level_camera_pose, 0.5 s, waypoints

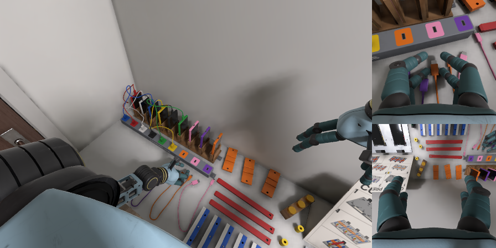R 319 346 189, 0 100 0, -82 0 57, 112, tips 19 -66 131, 19 66 131, -19 66 131, -19 -66 131. L -18 746 333, 54 73 42, 63 -2 -77, 22, tips 19 19 131, 19 -19 131, -19 -15 130, -19 19 131. Base. Camera 773, 0 78 63, 100 0 0
R580586297500600500418500557112t500500500i500500500m500500500r500500500 L495687333554573542563498423022t500500500i500500500m500500500r500500500 B500500500

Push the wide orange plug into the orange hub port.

R580586298 L495687333553573543564500423010t500494498i500509497m500506498r500491497
